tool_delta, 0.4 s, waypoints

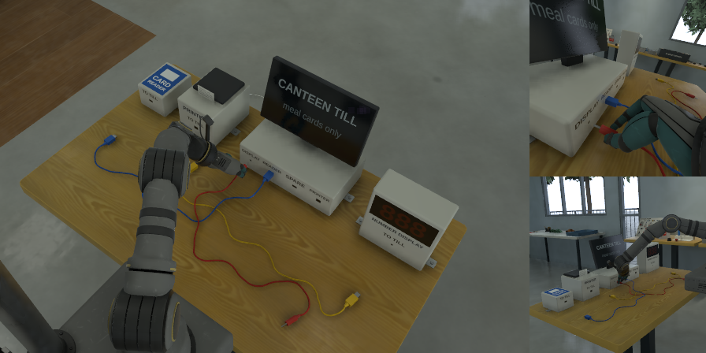R -20 1117 869, 33 84 43, 79 0 -61, 3, tips 13 28 105, 13 48 106, 6 38 54. Base. Camera 1913, 3 80 60, 100 -4 0

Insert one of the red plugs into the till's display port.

R508502505502496497497t501509498i502490497m500500500 B500500500
